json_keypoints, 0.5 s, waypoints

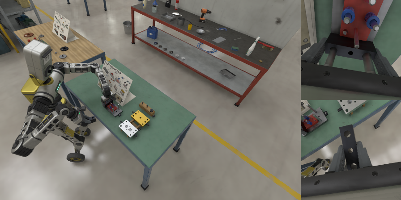R 393 -291 1160, 45 21 -86, 42 -91 0, 26. L 447 76 899, -9 9 -99, -72 -70 0, 96. Base. Camera 736 -887 2108, 8 63 -77, 100 -5 7
{"right": {"points": [339.0, -316.2, 1264.1, 383.8, -269.9, 1160.4, 403.2, -311.3, 1160.3]}, "left": {"points": [457.4, 65.3, 1018.2, 405.7, 35.6, 899.1, 488.6, 116.5, 899.3]}, "base": [0.0, 0.0, 0.000]}

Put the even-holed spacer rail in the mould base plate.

{"right": {"points": [337.9, -316.4, 1266.3, 385.6, -275.4, 1162.7, 399.8, -305.8, 1162.6]}, "left": {"points": [457.0, 65.4, 1018.6, 401.1, 31.5, 899.4, 492.8, 120.7, 899.7]}}
